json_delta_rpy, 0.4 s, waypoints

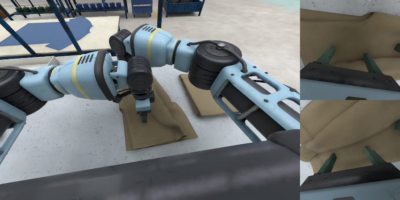R 604 36 21, 0 0 -100, -100 -1 0, 90. L 427 -12 19, 0 0 -100, 100 -1 0, 88. Base. Head -8 55. Camera 207 -10 410, 57 -8 -82, -14 -99 0

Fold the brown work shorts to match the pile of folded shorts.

{"right": {"position": {"x": 0.4, "y": -24.6, "z": 0.0}, "rotation": {"roll": 0.0, "pitch": 0.1, "yaw": 0.0}}, "left": {"position": {"x": -0.3, "y": -25.2, "z": 0.7}, "rotation": {"roll": -0.1, "pitch": 0.0, "yaw": -0.1}}, "base": {"forward": 0.0, "left": 0.3, "turn_left": 0.0}}
